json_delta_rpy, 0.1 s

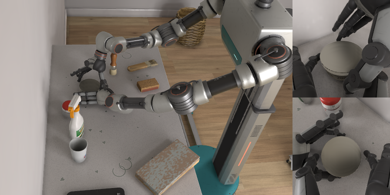R 747 -102 46, 34 37 -86, 74 -67 0, 119, tips 0 -69 145, 23 102 129, 0 68 147, -23 97 134. L 744 -90 25, 61 -75 -26, -78 -61 -8, 99, tips 0 61 145, 23 -103 129, 0 -56 146, -23 -102 129. Base. Camera 782 1153 1193, -18 -70 -69, -98 15 10

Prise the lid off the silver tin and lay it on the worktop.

{"right": {"grip": 0.95}, "left": {"grip": 0.66, "thumb": {"thumb_x": 0.0, "thumb_y": 5.9, "thumb_z": 0.9}}}
